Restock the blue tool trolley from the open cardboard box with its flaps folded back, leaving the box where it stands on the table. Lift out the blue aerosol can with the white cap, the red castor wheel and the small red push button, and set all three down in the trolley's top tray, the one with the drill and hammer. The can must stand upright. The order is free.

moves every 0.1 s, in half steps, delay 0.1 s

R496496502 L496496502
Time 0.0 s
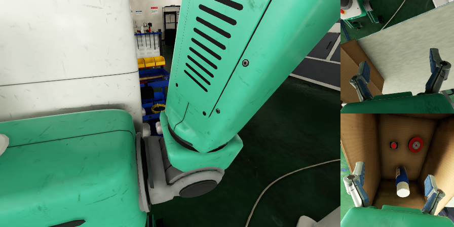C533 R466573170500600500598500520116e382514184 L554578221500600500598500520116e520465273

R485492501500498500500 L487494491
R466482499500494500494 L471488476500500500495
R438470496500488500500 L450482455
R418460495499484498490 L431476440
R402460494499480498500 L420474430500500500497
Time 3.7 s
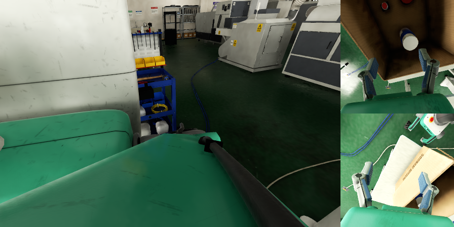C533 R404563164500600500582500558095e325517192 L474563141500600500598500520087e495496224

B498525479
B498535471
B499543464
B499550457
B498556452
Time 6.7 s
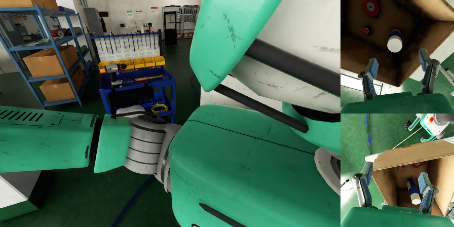C533 R450563204500600500599500490095e409517277 L488565141500600499587500451087e558496189

L489580496e485546465
L492580497
L496572500
L501566502
L503564501
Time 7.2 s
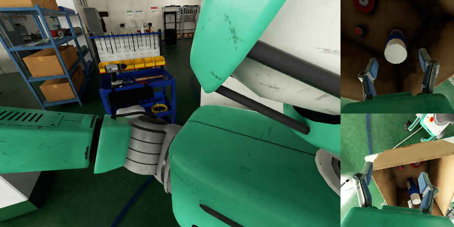C533 R450563204500600500599500490095e409517277 L485585140500600500587500451087e555504184

L503564501
L503562501
L504554503e492536479
L503540501e500532476
L504520500
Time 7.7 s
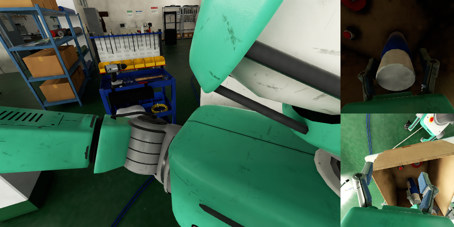C533 R450563204500600500599500490095e409517277 L485601140500600500587500451087e552511181

L504506500
hold
L503496501500500500460
L503496501501500502460
L503496501501500502460
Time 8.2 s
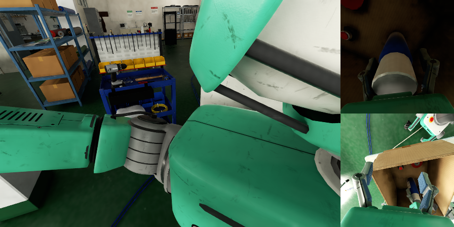C533 R450563204500600500599500490095e409517277 L485603140500600500587500451087e552513179

hold
hold
L503498501500500500460
L504502500500500500490
L504502500500500500490
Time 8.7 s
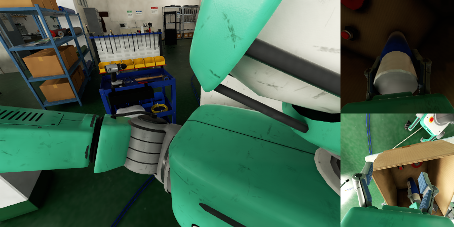C533 R450563204500600500599500490095e409517277 L485603140499600500587500451059e553513179

L504502500500500500490
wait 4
L504478500
L504452500
L503416501
R507496501 L502394504
R524498491500498500500 L503382501
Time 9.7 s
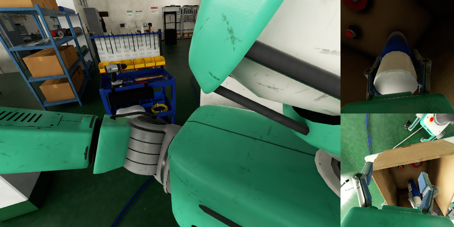C533 R450563204500600500599500490095e409517277 L485595140500600500587500451059e554509180

R546502476500496500500 L503382501
R571506457500494500500 L504384498
R588508447500492500500 L504384500
R599510442498492501500 L513386500
R599514444498492501500 L524388500
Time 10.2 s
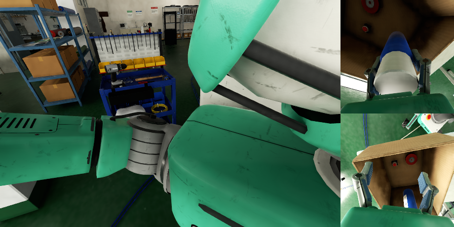C533 R463565196500600501600500494095e415515265 L485566140500600500587500451059e558500184

R592532447498492501500 L547400497
R580554455500492500500 L570416498
R558580468 L592440494e572446497
R533598482 L605458492
R514608493 L611472491
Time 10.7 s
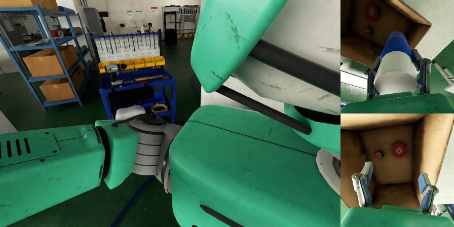C533 R484576184500600501600500500095e428517246 L498544139499600500587500451059e569488187

R504610500 L610476494
R501608502 L607478496
R501600502 L601478494
R501580502 L580482495
R501554502 L556486497
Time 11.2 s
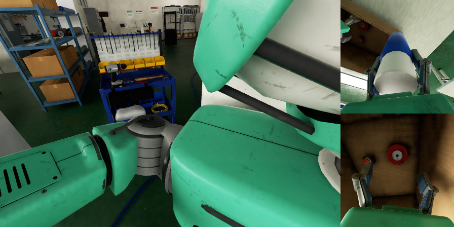C533 R486604183500600501600500500095e427530241 L525539137499600500587501451059e592476190

R499526503 L527490500
L510492502
hold
hold
hold
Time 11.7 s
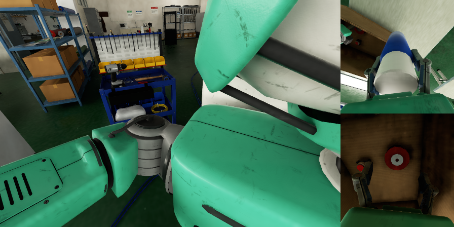C533 R486612183500600500600500500095e427534239 L533538136499600500587500451059e598474191

hold
R499496503 L497496504
R497496504 L496494506
L496494506
hold
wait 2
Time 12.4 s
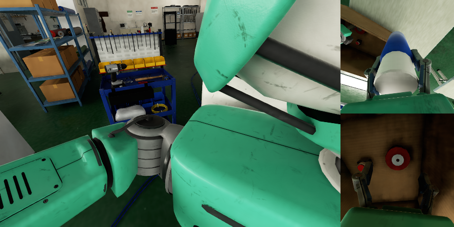C533 R485612183500600500600500500095e427534240 L532538136499600500587500451059e597474191

R502498504e506486499
Re522452496
Re539422494
Re551412496
Re559418494
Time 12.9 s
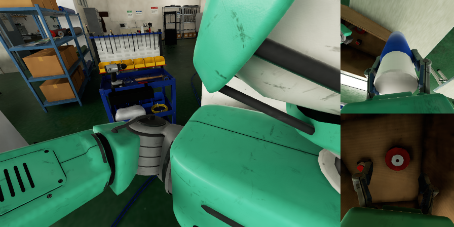C533 R485612183500600500600500500095e431525239 L532538136500600500587500451059e597474191

Re564422496
Re571428495
Re573440494
Re573448494
Re574456493
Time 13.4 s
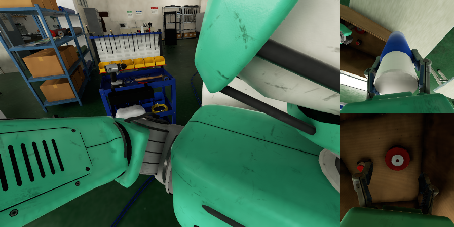C533 R485612183500600500600500500095e448505239 L532538136500600500587500451059e597474191

R499496503e562468495
Re534486497
hold
hold
hold
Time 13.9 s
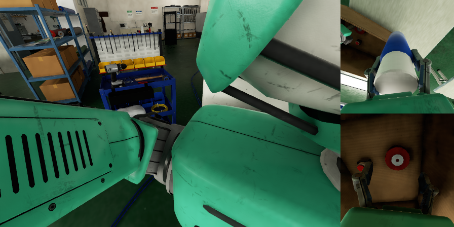C533 R485612183500600500600500500095e461497238 L532538136499600500587501451059e597474191

R499514503e487518491
R499532503e476534483
R499550503e466550476
R499556503497498499500e475550474
R500558504e490546474
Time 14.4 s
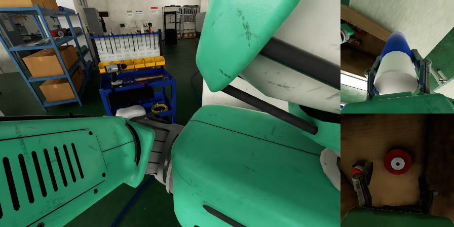C533 R485619183500600501600500500095e457503235 L532538136499600500587501451059e597474191

R500552504e503540474
R499542503e506532480
R499530503
R501516502
R501504502
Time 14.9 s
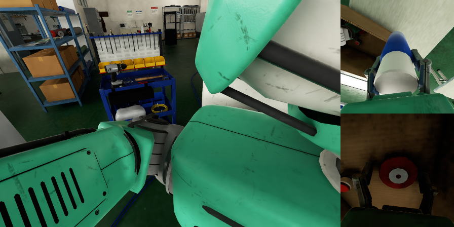C533 R485631183500600500600500501095e457511230 L532538136499600500587501451059e597474191

hold
R499496503500500500460
R500496504500500500460
R499496503500500500460
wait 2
R502498504500500500460
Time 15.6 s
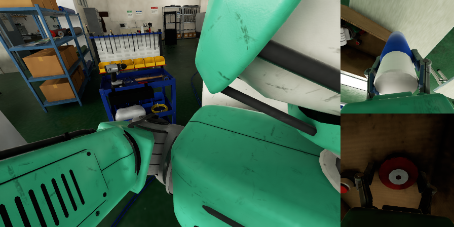C533 R485631183500600500600500501078e457511230 L532538136499600500587501451059e597474191

R500498504500500500490
R500498504500500500490
R500498504500500500490
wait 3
R501498502
hold
hold
R501474502 L487494495
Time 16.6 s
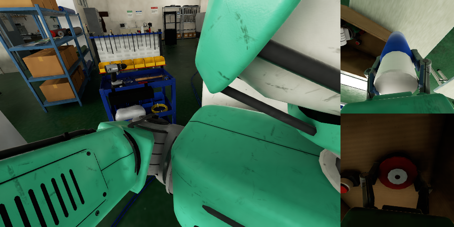C533 R485631183500600500600500501071e457511230 L532538136499600500587501451059e597474191

R499448503 L474494488
R498416501e487456533 L461494483
R499398503e486448540 L456492481499500498500
R501384502e487446546 L462492485
R500384504e480454547 L472494489
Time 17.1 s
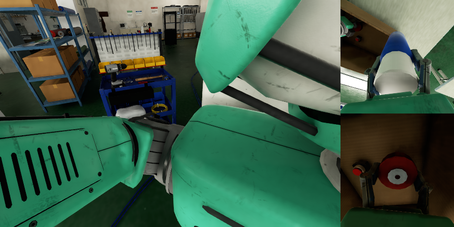C533 R485614183500600500600500501071e455503236 L524537132500600500587500451059e590478188

R500384504e467470547 L487496495
R499386503500504500500e467476542 L496494502
R498400501500514500500e485476534 L500494504
R497416499500526500500e503474525
R495430494500534500500e510478517
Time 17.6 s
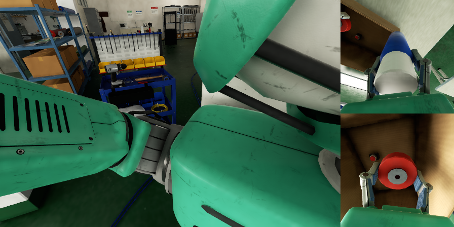C533 R485587183500600500600500495071e450492249 L521537130500600500587500451059e586480186

R489438487500538500500e512482512
R485448483500538500500
R482454480500538500500e502502499
R476458474500538500500e491514491
R471464467500538500500
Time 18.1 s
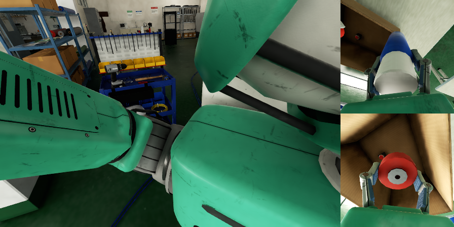C533 R481574179500600500593500462071e452487253 L521537130500600500587500451059e586480186

R464472462500538500500
R462478458500540500500e499522474
R460480453498540501500e490532469
R457482452498538501500e495534467
R454484451498538501500e505532464
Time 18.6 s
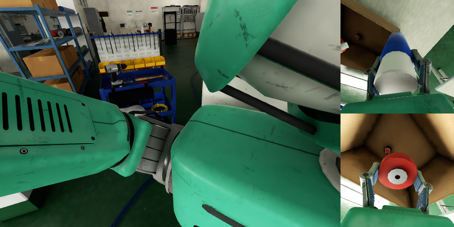C533 R472568167500600500574500433071e451492248 L521537130500600500587500451059e586480186

R457482452500538500500e504538463
R458484454500536500500e501544460
R460486457498534501500e503544461
R468488466498528501500e510534466
R481488478498520501500
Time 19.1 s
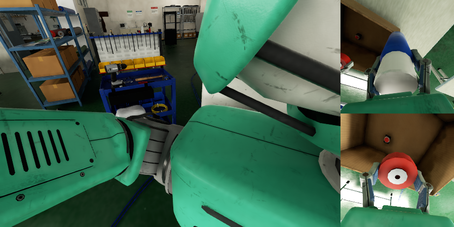C533 R460565154501600500549500413071e451501240 L521537130500600500587500451059e586480186

R491492491
hold
R499496503
hold
B500499500
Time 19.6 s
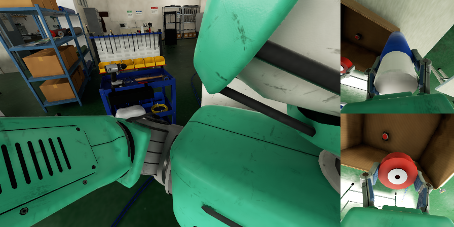C533 R458564152500600499544499410071e452503238 L521537130500600500587500451059e586480186

B499497497
B498493492
R499496507500502500500 B497488485
B496482479
R493496508 B494476473
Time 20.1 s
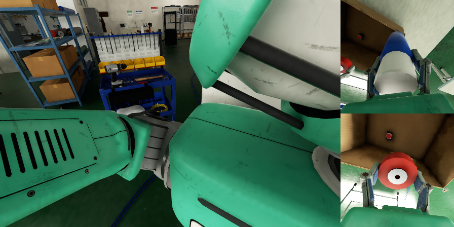C533 R454564157500600500540500408071e450503242 L516537133500600500586500448059e583480187

B493471467
B492467461
B490463455
B488458450
B487454445
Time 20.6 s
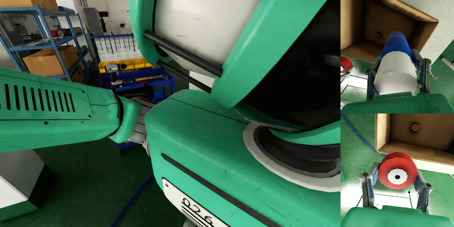C533 R426565183500600500528500404071e435503266 L484537152500600500578500437059e560480196

B486450440
B484446435
B483442430
B482439426
B481436423
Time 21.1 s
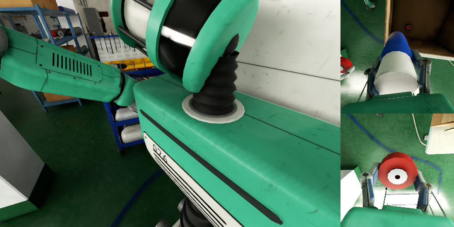C533 R391564236500600500505500400071e419503312 L440537192500600500562500421059e525480216

B480434420
B479432417
B478429414
B477427413
B477426411
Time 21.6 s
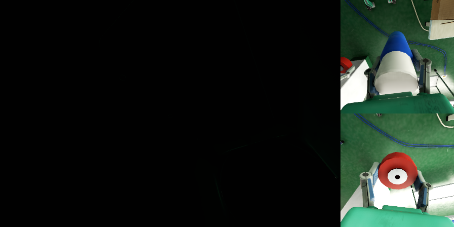C533 R363564312500600500476500403071e413503376 L398537256500600500536500407059e487480254

B477426410
B476425409
B476425409
B476425409
B477426410
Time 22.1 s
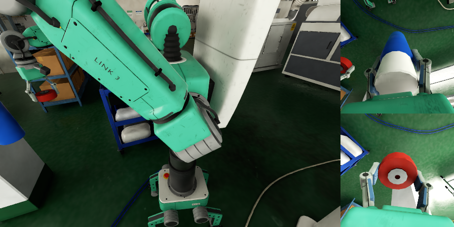C533 R361565402500600499447500415071e427503446 L376537337500600500505500400059e460480307

B477426411
B477428412
B478429414
B479431416
B480433420
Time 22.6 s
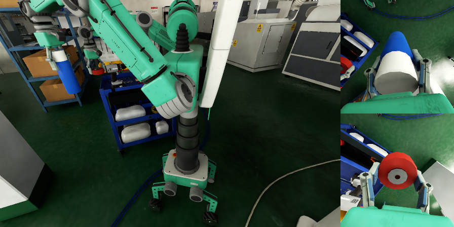C533 R386564486500600499423499436071e463503507 L380537419500600499474499403059e450480364

B480436423
B481439426
B483443430
B484446435
B486450439
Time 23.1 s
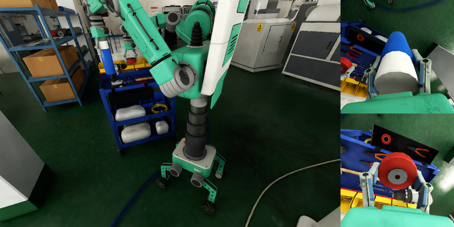C533 R426564548499600499409499459071e508503549 L404537485500600499449499414059e457480414

B487454444
B488458449
B489462455
B491467461
B493472466
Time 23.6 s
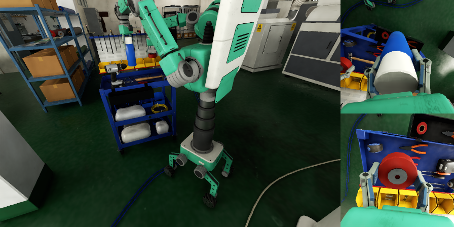C533 R464564583499600500403499476071e545503570 L430537526500600499434499425059e470480448

B494477472
B496482479
B497487485
B498493491
hold
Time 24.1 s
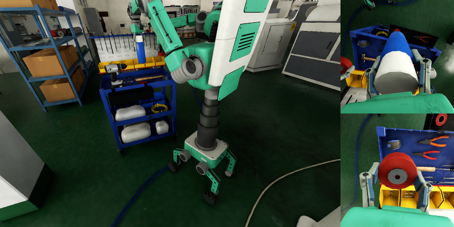C533 R482564596499600500401499484071e564503577 L444537542500600499428499430059e478480463

hold
hold
hold
hold
hold
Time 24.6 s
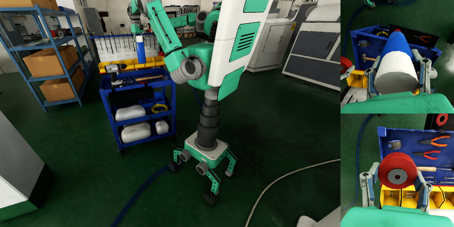C533 R482564596500600500401500484071e566503577 L443537542500600500428500430059e478480464

R489512510 L504494498
R472532520
R457560530
R451574537
R454588533
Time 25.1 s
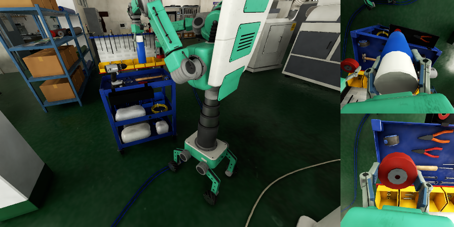C533 R475573601500600499401500484071e559511578 L443537542500600500428500430059e479480464

R464592526
R477598517
R489600510
R497602504
R502600499
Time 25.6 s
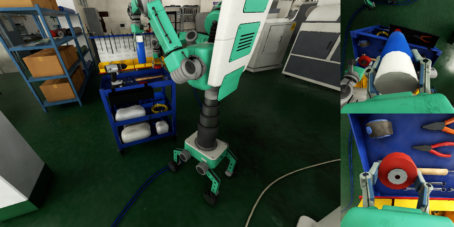C533 R467598607500600500401500484071e548534576 L443537542500600500428500430059e479480464

R505600497
R505596497
R505582497
R505562497
R505542497
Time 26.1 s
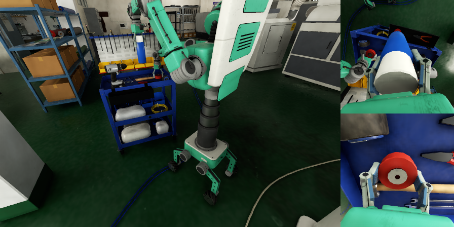C533 R467623607500600500401500484071e546549577 L443537542500600500428500430059e479480464

R507528497
R505512497
hold
hold
hold
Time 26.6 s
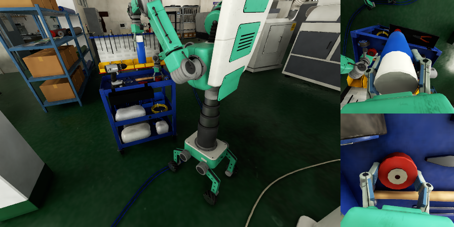C533 R467629607500600500401500484071e544555575 L443537542500600500428500430059e479480464

R507498497500500500518
hold
hold
hold
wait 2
R505482497
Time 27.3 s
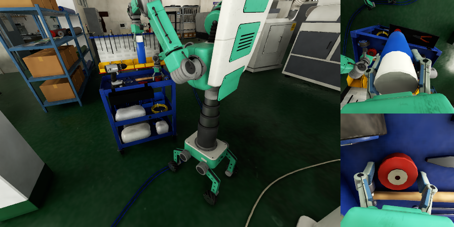C533 R467629607500600500401500484090e544555575 L443537542500600500428500430059e479480464

R505462497
R505434497 L507502505
R507410497 L517514521
R516396497 L530530539
R530394499 L540542556
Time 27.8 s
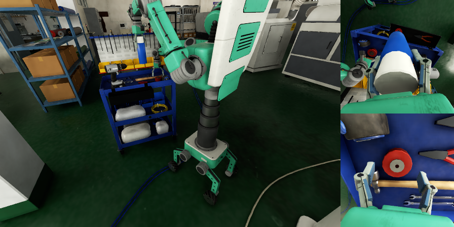C533 R467615607500600500401500484090e546547577 L445540545500600500428500430059e479481465

R550402503 L545552567
R569412505e564404536 L548556572
R585426506 L548556572
R593434504 L547556571
R597440504 L547556571
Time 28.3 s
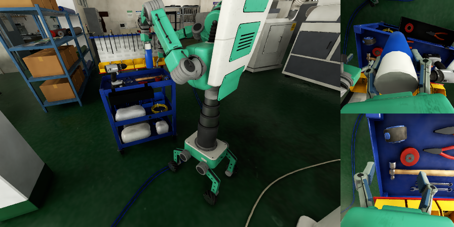C533 R482593608499600500401500484090e561521586 L455554563500600499428499430059e482489481

R597440504 L546558569
R596442505 L542564564
R596442505 L537570558
R596442505e584456509 L531578545
R595440503 L522582532e494572538
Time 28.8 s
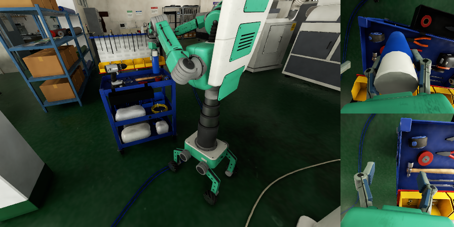C533 R506579610499600500401499484090e585504593 L466572580500600499428499430059e487505497

R592440503 L512586516e482564527
R588444502 L505586506
R574454502 L502576499
R556464502 L500558496
R535476499 L500538496
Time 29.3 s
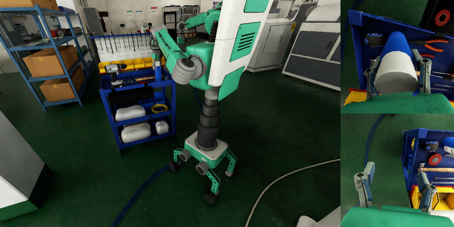C533 R528566611499600500401499484090e608494594 L468594585500600500428500430059e485518503

R514488498 L499526494
L499516494
hold
hold
hold
hold
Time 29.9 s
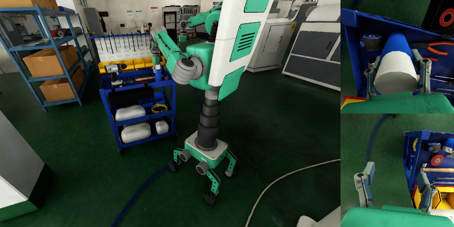C533 R531564612500600500401500484090e612494593 L468600584500600500428500430059e484521504

hold
R498496496
R497496495
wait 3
L501500497500500500525
hold
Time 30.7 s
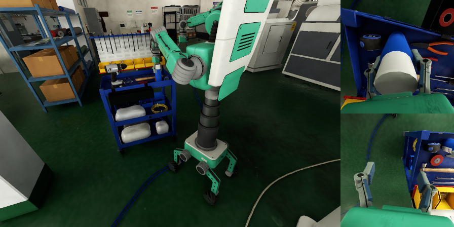C533 R530564611500600500401500484090e612494593 L468600584500600500428500430059e484521504

hold
hold
L500498496
hold
L500488496
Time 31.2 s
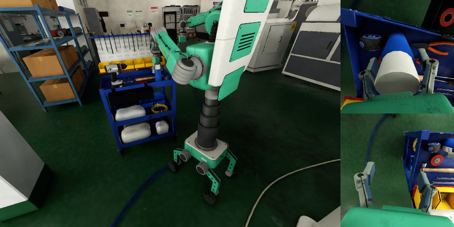C533 R530564612500600500401500484090e612494593 L468600585500600500428500430084e485521504

L500468496
L498440496
L497414495
L492402488500502500496
L476404474
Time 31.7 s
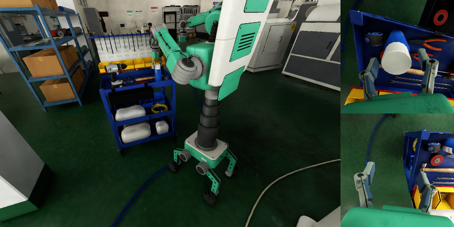C533 R530564611500600500401500484090e612494593 L468588584500600500428500430084e485517503

L455420457502504499494
L432446442
L421468431499504498500
L417482429e445480455
L417484429500504500496
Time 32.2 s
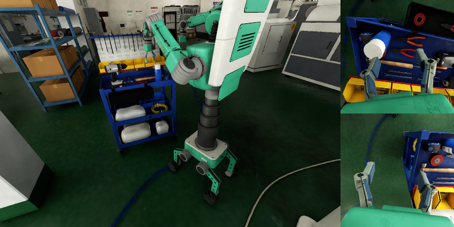C533 R530564611500600500401500484090e612494593 L454573572500600500426500433078e479504492

L416486427
L416486427498504501500
L417486429498504501500
L417486429500504500496
L417486429
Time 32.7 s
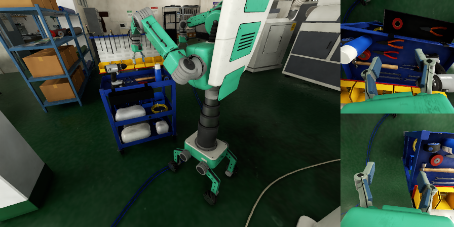C533 R530564611500600500401500484090e612493594 L432570554500600500424500435070e467499479

L416486427500502500500
L417486429
L417486429498504501495e459516464
L417486429e458520463
L419488428500504500500
